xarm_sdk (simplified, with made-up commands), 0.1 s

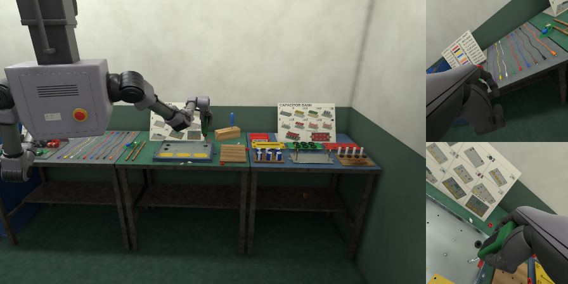R 601 -599 975, 0 0 -100, 96 -27 0, 35, tips 16 20 124, 23 71 126, 5 71 125, -13 69 121, -32 65 109. L 459 309 1007, 0 0 -100, -100 0 0, 6, tips 16 -31 108, 22 -61 109, 5 -43 74, -11 -40 66, -27 -38 60. Base. Camera -1062 -329 1599, 90 -18 -40, -20 -98 -1
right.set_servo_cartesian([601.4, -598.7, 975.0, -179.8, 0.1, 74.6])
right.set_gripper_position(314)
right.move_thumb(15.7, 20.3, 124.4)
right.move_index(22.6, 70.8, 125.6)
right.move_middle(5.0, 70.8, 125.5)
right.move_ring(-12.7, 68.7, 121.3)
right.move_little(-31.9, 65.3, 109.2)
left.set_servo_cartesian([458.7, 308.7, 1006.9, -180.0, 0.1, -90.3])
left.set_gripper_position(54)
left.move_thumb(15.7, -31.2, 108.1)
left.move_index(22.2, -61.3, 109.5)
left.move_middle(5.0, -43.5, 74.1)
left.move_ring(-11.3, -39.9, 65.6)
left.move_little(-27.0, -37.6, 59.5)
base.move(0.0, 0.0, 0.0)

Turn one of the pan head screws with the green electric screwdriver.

right.set_servo_cartesian([600.4, -597.8, 973.0, -179.9, 0.1, 74.6])
right.set_gripper_position(182)
right.move_thumb(21.2, 65.3, 105.4)
right.move_index(20.6, 44.8, 116.5)
right.move_middle(5.0, 55.9, 120.5)
right.move_ring(-12.7, 62.9, 119.6)
right.move_little(-32.1, 65.2, 109.2)
left.set_servo_cartesian([458.9, 308.5, 1007.0, -179.9, 0.0, -90.3])
left.set_gripper_position(53)
left.move_thumb(15.8, -31.9, 108.1)
left.move_index(22.2, -60.5, 109.4)
left.move_middle(5.0, -43.4, 73.9)
left.move_ring(-11.3, -39.9, 65.7)
left.move_little(-27.3, -37.3, 58.9)
base.move(0.0, -0.1, 0.0)
